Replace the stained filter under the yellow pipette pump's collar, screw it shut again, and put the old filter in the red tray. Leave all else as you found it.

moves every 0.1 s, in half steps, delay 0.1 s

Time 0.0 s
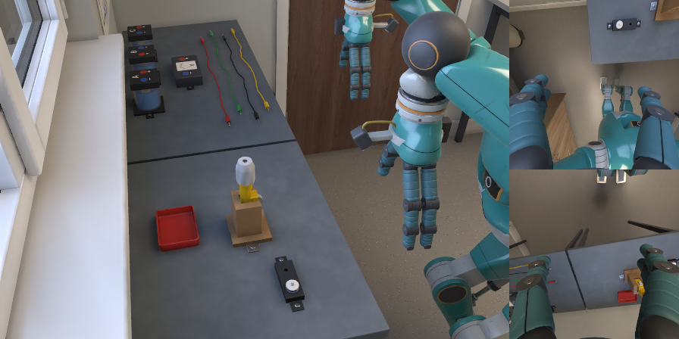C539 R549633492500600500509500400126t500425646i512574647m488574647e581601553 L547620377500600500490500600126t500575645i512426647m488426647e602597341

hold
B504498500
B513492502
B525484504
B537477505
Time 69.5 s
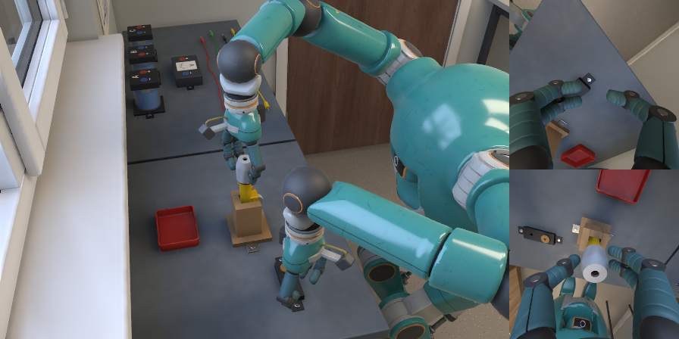C539 R490653438501600502441499581041t500471646i512528646m488529647e519603505 L515677383502600502447503416031t500525630i512477631m488476631e576620340

R500500500500392500500i500501501
R502498500500392500500
R502500500500392500500i500501500e492512508
R500500502500392500500
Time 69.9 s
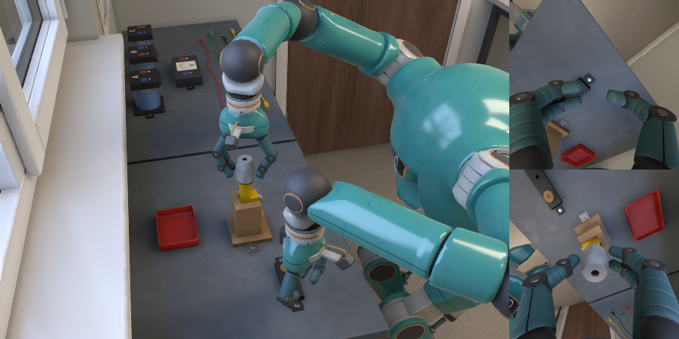C539 R490653438499600502401499514042t500470646i512529647m488529647e517606506 L515677383501600502447503415031t500525630i512477631m488476631e576620340

R500500502500392498500
R500500502500392498500e492512506
R500500500500392500500
R500500500500392500500
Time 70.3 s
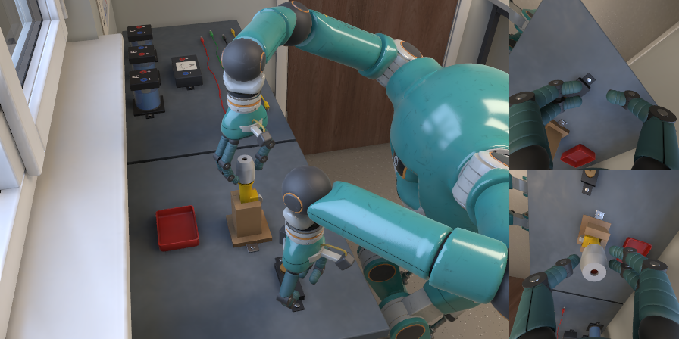C539 R491653439499600501416500446042t500470646i512529646m488529647e515608507 L515677383501600502447503416031t500525630i512477631m488476631e576620340

R500500502500392498500
R498500502500392498500e494510502
R498500500500392500500
R500500500500392500500
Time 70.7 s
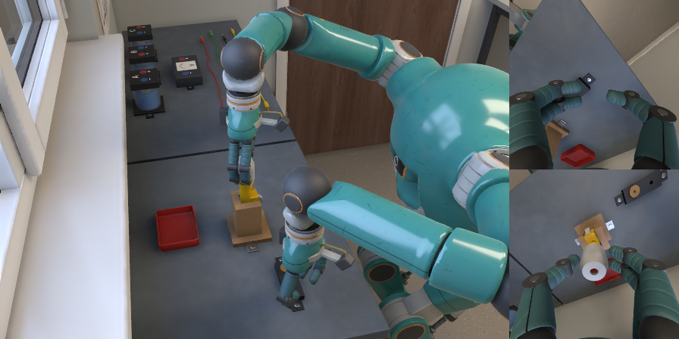C539 R490653439499600499480499402042t500470646i512529646m488529647e513611508 L515677383501600502447503416031t500525630i512477631m488476631e576620340

R500500500502392500500
R498498500502392500500e498510496
R498500500502392500500
R500500498500392500500
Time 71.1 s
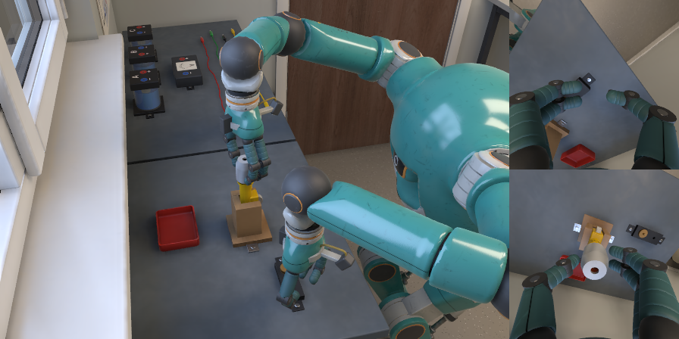C539 R490653439500600499564500423042t500470646i512529646m488529647e512614507 L515677383502600502447503416031t500525630i512477631m488476631e576620340

R500500498500392500500e498508498
R500500498500392500500
R500500498502392500500
R500500498502396500500e500506492
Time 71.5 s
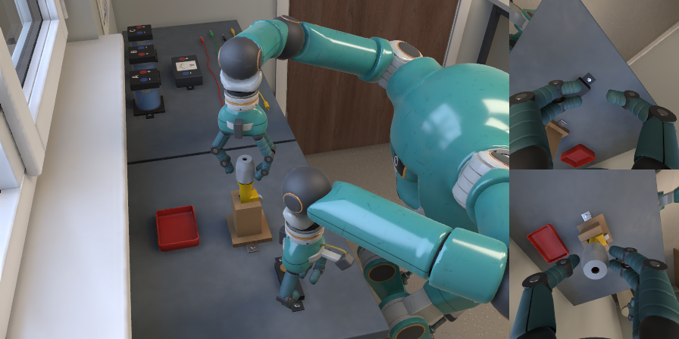C539 R490653439500600499600500493042t500470646i512529646m488529647e511616506 L515677383501600502447503416031t500525630i512477631m488476631e576620340

R500500498500412500500
R500498498500434500500
R500500500500462500500
hold
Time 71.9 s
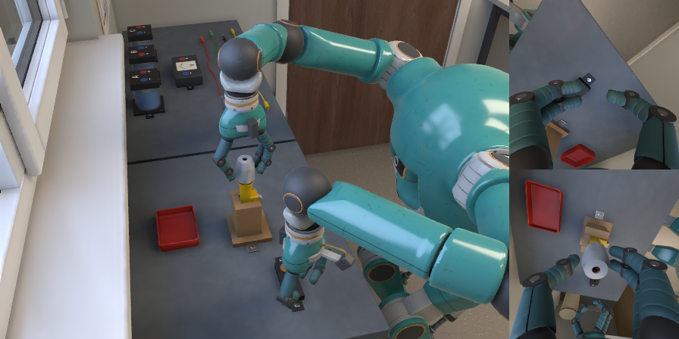C539 R490653438500600500584500554042t500470646i512529646m488529647e511618505 L515677383501600502447503416031t500525630i512477631m488476631e576620340

hold
hold
R500500500500502500500t500505500i500495500m500494499
hold
R500500500500504500500t500505500m500494500
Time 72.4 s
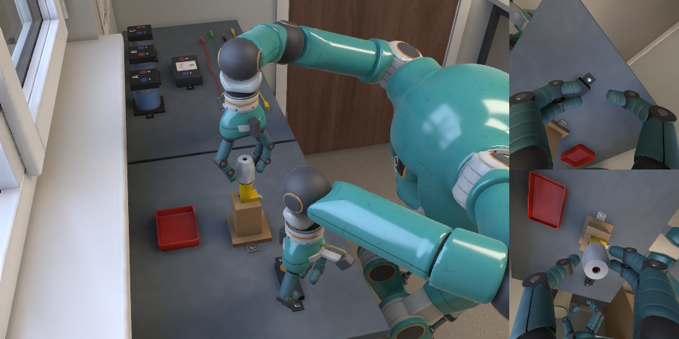C539 R490653438500600500581500559040t500471646i512529646m488528647e511618505 L515677383501600502447503416031t500525630i512477631m488476631e576620340

R500500500500508500500t500505500i500495500m500495500
R500500500500524500500t500505500m500495500
R500500500500546500500t500502500i500499500m500499500e502492502
R500500500500574500500t500509497i500494498m500493498
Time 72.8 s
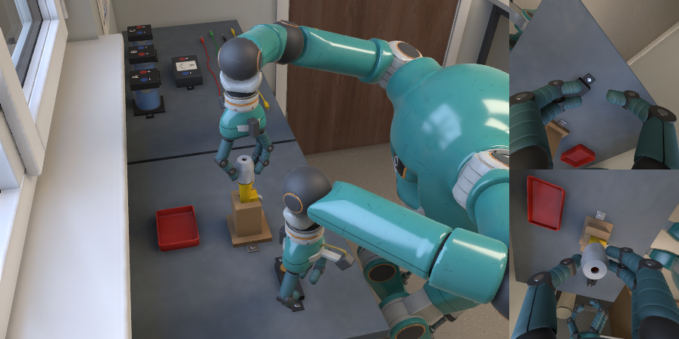C539 R490653438500600500586500552031t500475646i512524647m488523647e511618505 L515677383501600502447503416031t500525630i512477631m488476631e576620340

R500500502500596500500t500517493i500488496m500487495
R500500502500606500500t500522491i500484495m500483494e504488506
R500500502500608500500i500484495
R500500500500608500500i500483494m500483494
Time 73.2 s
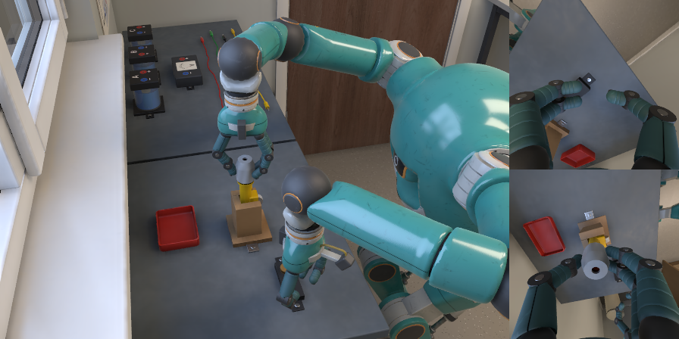C539 R490653439500600500599500489028t500477645i512524646m488522646e512616506 L515677383502600502447503416031t500525630i512477631m488476631e576620340

R500500500500610500500i500483495
R500500500500610500500e506486504
R502498502500608500500
R502498502500608500500
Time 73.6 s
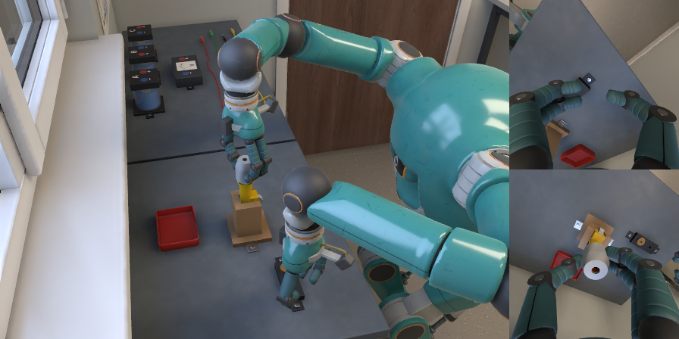C539 R490653439500600500561500421028t500477645i512523646m488522646e512614507 L515677383502600502447503416031t500525630i512477631m488476631e576620340

R502500500500608500500e506486504
R502500500500608500500
R502498500500608500500
R502500498500608500500e508484500
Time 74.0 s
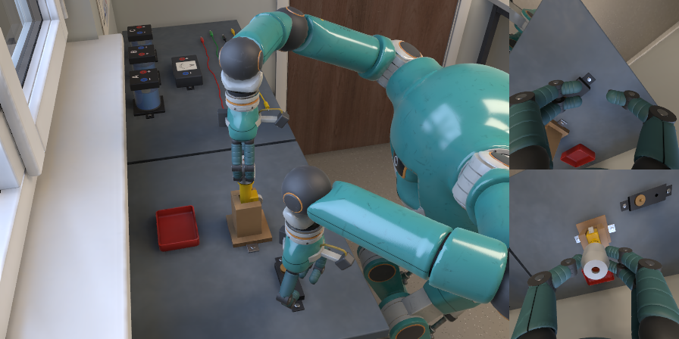C539 R490653439500600500486500401028t500477645i512523646m488522646e513611508 L515677383501600502447503416031t500525630i512477631m488476631e576620340

R502500498500608500500
R502500498500610500500
R500500498500608500500e510484501
R500498498500608502500
